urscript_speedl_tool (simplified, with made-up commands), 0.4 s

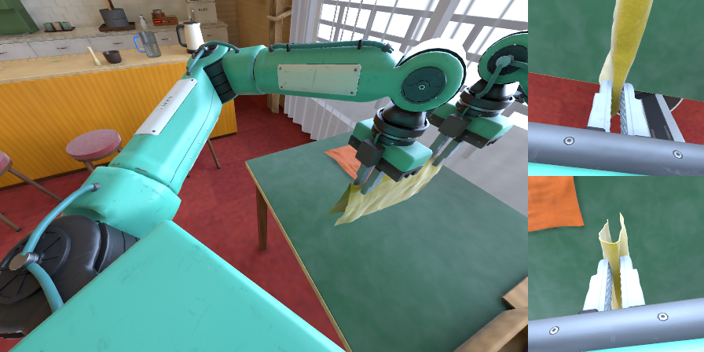R 401 294 342, 1 100 0, 40 0 -92, 10. L 203 294 259, 0 100 0, 41 0 -91, 10. Base. Camera 534, 0 72 70, 100 0 0

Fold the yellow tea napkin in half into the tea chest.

right: speedl(in_tool([-0.001, -0.006, 0.001, -0.01, 0.00, 0.00]), a=5)
right: rq_move(242)
left: speedl(in_tool([-0.001, -0.004, 0.001, -0.01, 0.00, 0.00]), a=5)
left: rq_move(244)
set_base([-0.019, -0.024, -0.001])
